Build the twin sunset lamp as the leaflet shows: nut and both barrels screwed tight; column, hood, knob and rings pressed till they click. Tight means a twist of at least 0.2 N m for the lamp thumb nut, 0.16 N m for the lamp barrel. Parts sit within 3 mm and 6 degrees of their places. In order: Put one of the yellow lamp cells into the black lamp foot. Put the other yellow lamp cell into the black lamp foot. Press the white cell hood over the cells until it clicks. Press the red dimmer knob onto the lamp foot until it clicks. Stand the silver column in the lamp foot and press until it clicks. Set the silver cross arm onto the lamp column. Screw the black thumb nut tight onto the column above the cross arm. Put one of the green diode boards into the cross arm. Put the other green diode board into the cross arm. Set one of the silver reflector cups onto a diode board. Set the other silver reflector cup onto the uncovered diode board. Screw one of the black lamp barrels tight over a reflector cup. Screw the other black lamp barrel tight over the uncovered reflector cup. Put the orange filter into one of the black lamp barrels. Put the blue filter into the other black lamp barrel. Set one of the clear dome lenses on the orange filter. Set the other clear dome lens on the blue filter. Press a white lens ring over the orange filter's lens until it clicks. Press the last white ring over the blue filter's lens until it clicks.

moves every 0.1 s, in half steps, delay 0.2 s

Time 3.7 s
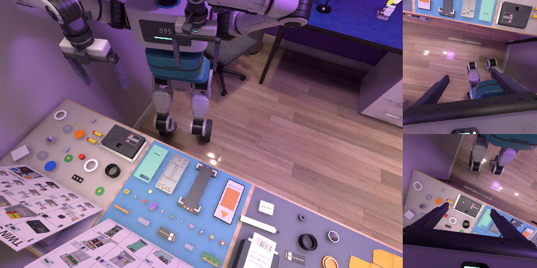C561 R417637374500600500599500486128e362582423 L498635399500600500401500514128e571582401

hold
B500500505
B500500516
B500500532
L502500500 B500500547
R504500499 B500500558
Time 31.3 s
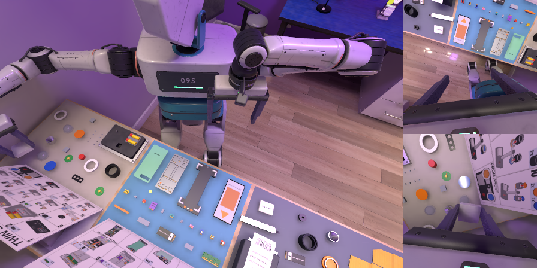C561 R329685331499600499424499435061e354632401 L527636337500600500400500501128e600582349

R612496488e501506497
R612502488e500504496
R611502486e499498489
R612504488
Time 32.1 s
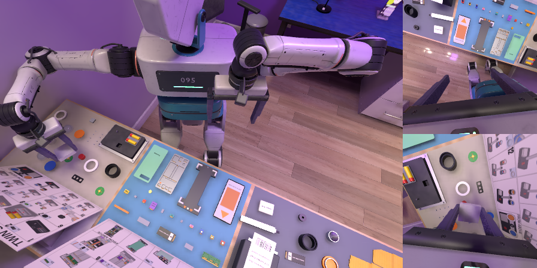C561 R379684326499600500424499435061e353630397 L527636337500600500400500501128e600582349

R588508491
R565508495
R543506495
R521502498
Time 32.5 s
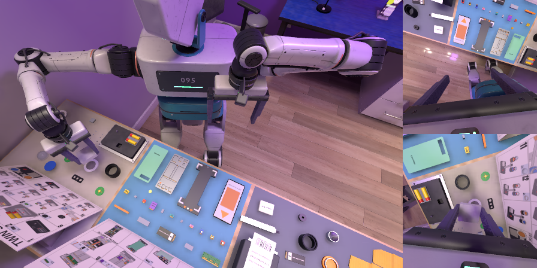C561 R395686324499600500424499435061e353624387 L527636337500600500400500501128e600582349

R509500500
hold
hold
hold
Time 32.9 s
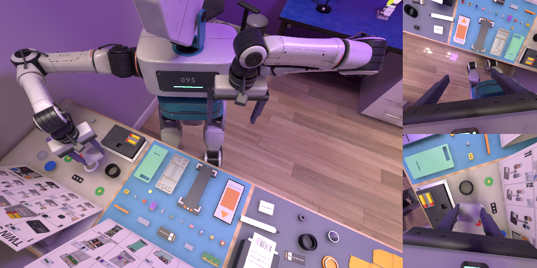C561 R397686324500600500424500435061e354624385 L527636337500600500400500501128e600582349

B500500494
B500500484
B500500471
R498502501 B500500460
B500500450
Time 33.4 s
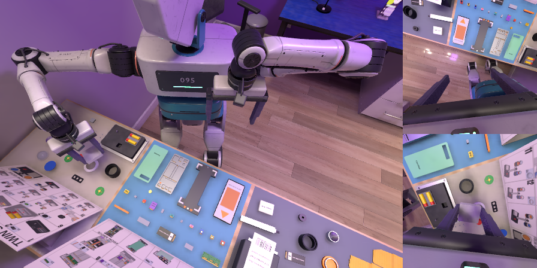C561 R394686328500600500421500438061e353624392 L524636336500600500400500505128e597582344

R498500501 B500500442
L497500500 B500500434
B500500429
R498500501 B500500425
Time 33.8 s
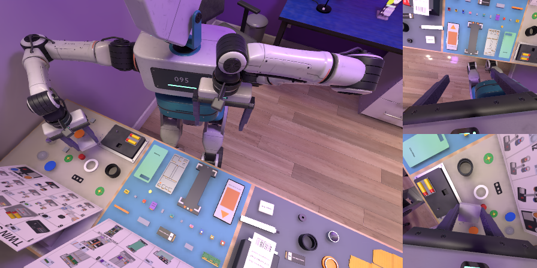C561 R383686344500600500413500451061e353624416 L513636332500600500402500520128e585582327

B500500423
B500500423
B500500425
B500500429
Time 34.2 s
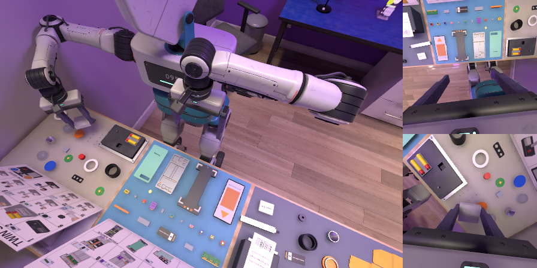C561 R372686370500600499404500472061e359624448 L495636329500600500409500542128e564581307

B500500435
B500500442
B500500450
R501500498 B500500460
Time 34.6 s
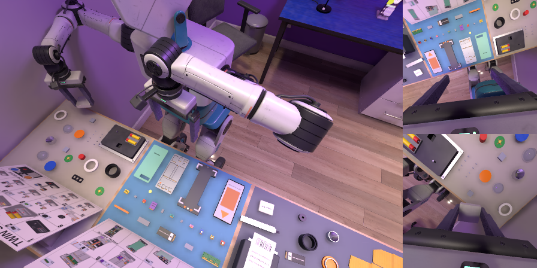C561 R367686399500600499400500495061e371624474 L478636330500600500421500562128e543581295

L503500499 B500500472
B500500484
R501500498
hold
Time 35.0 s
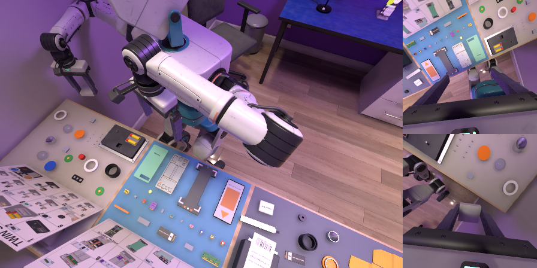C561 R367686410500600499400500504061e378624485 L471636331500600500427500568128e533582290

hold
hold
R508482490
R517468476500502500500
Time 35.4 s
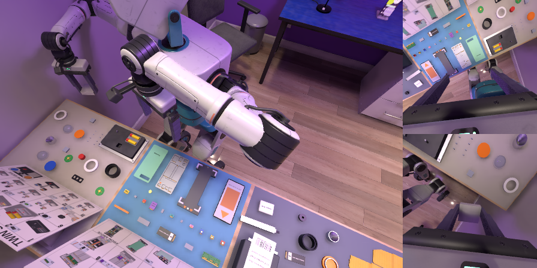C561 R367686410500600500400500504061e377624484 L471636331500600500427500569128e533582290

R534480450500506500500
R550502428500510500500
R562512418500514500500
R567512415498516499500e462460409
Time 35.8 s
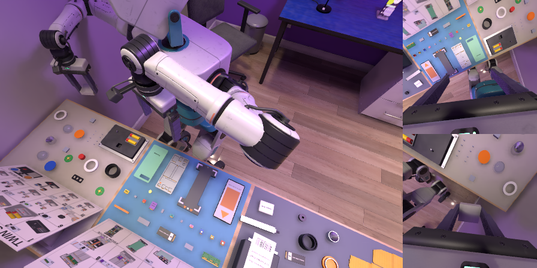C561 R375682400500600500400500508061e371618475 L471636331500600500427500569128e533582290

R568512418498516499500e468460402
R570510418498516499500e475466394
R575512422499516497500e483472389
R577512423499516497500e490478387
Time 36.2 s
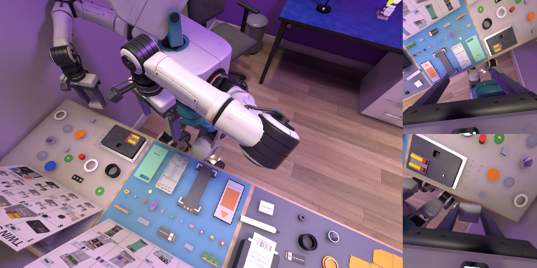C561 R388685384499600501402499519061e364610452 L471636331500600500427500569128e533582290

R577512425498518499500e502478382
R578512425498518499500
R580514426498516499500
R580512428498516499500
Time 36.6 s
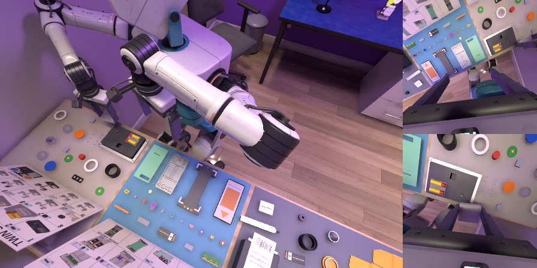C561 R405687368499600501405499531061e365605425 L471636331500600500427500569128e533582290

R573512436498514499500
R561512445498510499500
R540518465
R518522483
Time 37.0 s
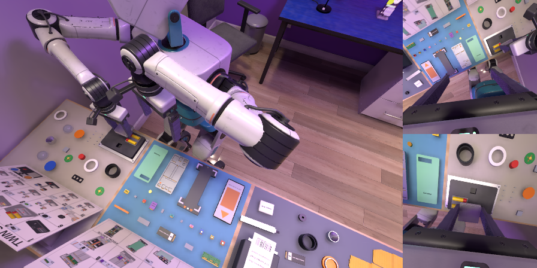C561 R423691352499600501409499542061e372605403 L471636331500600500427500569128e533582290

R504514493
R501504498
hold
hold
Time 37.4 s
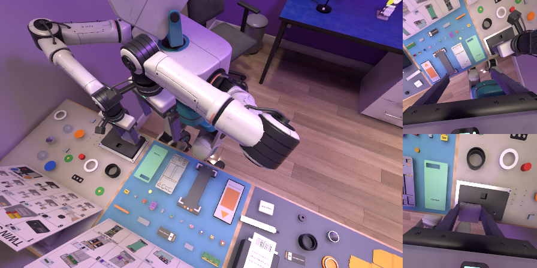C561 R425694350500600500409500542061e373606400 L471636331500600500427500569128e533582290

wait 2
R499506497506502502500
R499512496511502504500
R500514494509500503500
R499512496
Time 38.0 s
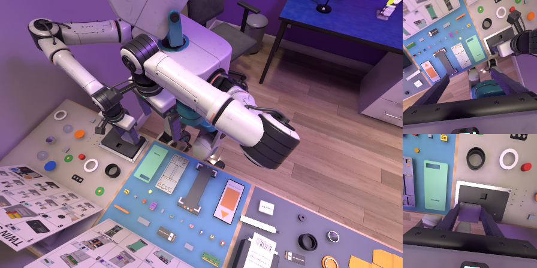C561 R425694350499600503410498543061e375607397 L471636331500600500427500569128e533582290

R500508500
R500504500
R499502504
R498502506
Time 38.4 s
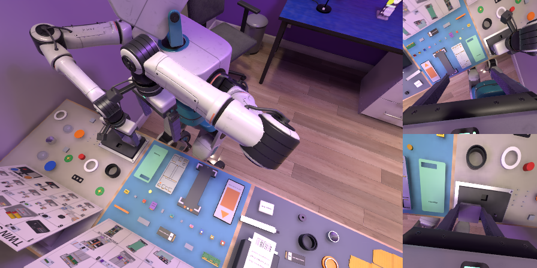C561 R425697349498600506410495543061e375608395 L471636331500600500427500569128e533582290

R499500504496500499500
R499500502494500498500
R500502500492500497500
R501502498492500497500
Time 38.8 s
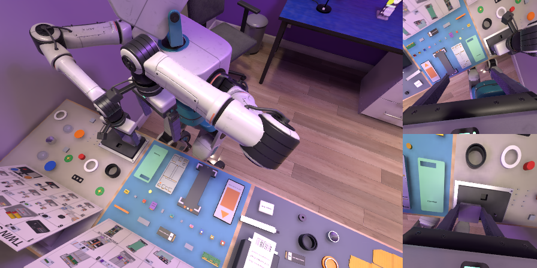C561 R425697350498600504410497543061e374608397 L471636331500600500427500569128e533582290

R501502498e498496506
Re503494499
hold
hold
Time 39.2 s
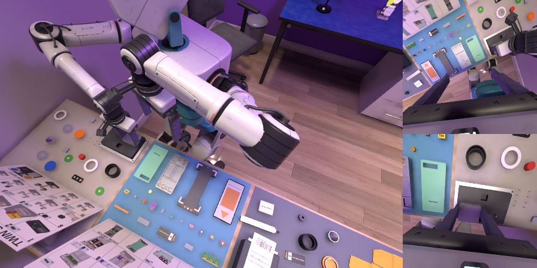C561 R425697350500600500410500543061e373608399 L471636331500600500427500569128e533582290

hold
hold
R500506500
R500512500
R500516500
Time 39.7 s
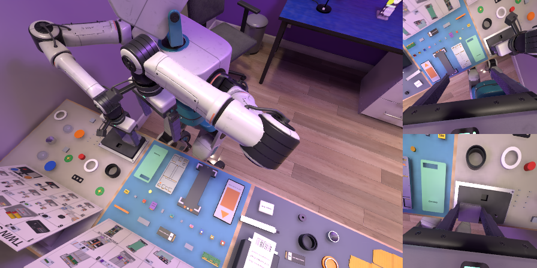C561 R425698350500600500410500543061e373608399 L471636331500600500427500569128e533582290

R500514500
R500520500
R500526500
R501528503
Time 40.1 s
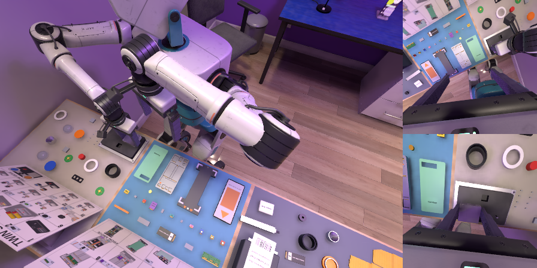C561 R425699349500600501410500543062e373609398 L471636331500600500427500569128e533582290

R501528503
R501526503
hold
hold
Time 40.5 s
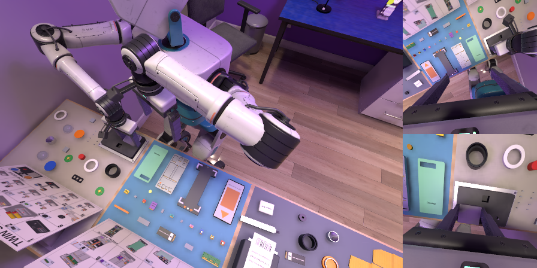C561 R425701350500600500410500543062e373610398 L471636331500600500427500569128e533582290

R500514500
R500508500
R500504500
R500500500500500500510
R498500499500500500509
